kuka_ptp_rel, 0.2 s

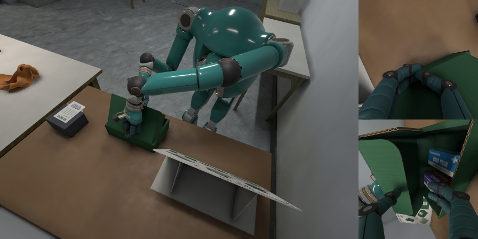R joints 27 12 5 126 -141 70 -11, 530 -125 136, 74 56 -38, -38 -12 -92, 55, tips 0 -44 146, 12 27 147, -12 28 147. L joints 115 16 -99 45 -81 63 -45, 661 -56 100, 31 -5 -95, -16 -99 0, 0, tips 0 1 140, 12 -2 145, -12 -4 146. Torso joints 437. Base. Camera 851 311 702, -52 -34 -78, -64 76 9

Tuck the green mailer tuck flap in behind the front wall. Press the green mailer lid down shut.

R: PTP_REL {A1 0.14, A2 0.13, A3 0.02, A4 0.07, A5 0.03, A6 0.47, A7 0.31}
R: GRIP(44.5)
R: SET_thumb({thumb_x 0.0, thumb_y 4.7, thumb_z -0.5})
L: SET_thumb({thumb_x 0.0, thumb_y 1.9, thumb_z 1.1})
L: SET_index({index_x 0.0, index_y -1.5, index_z 0.8})
L: SET_middle({middle_x 0.0, middle_y -1.8, middle_z 0.3})
